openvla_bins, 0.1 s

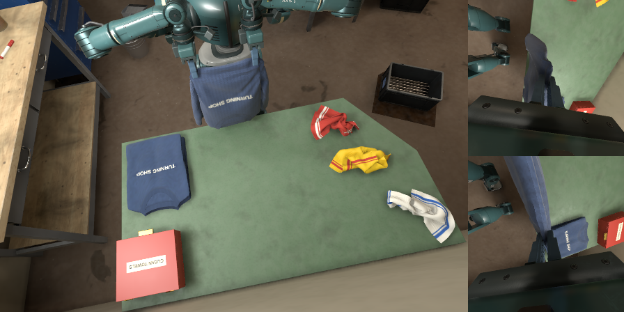R -139 -294 849, 12 59 80, 15 79 -60, 7. L 75 -341 855, 13 59 80, 15 78 -60, 7. Base. Camera 1843, -8 -38 -92

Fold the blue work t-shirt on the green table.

127 125 137 130 126 128 15 127 125 137 131 127 128 14 128 128 128
